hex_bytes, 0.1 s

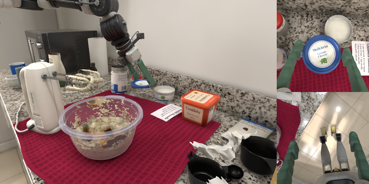R -108 -5 46, 0 100 0, -8 0 -100, 124. L 21 234 730, 43 85 30, 59 -1 -81, 97. Camera 327, 0 37 93, 100 1 0

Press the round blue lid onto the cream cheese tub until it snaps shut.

7FF7FF8008008007FF00089386187E7FF8297F94B0
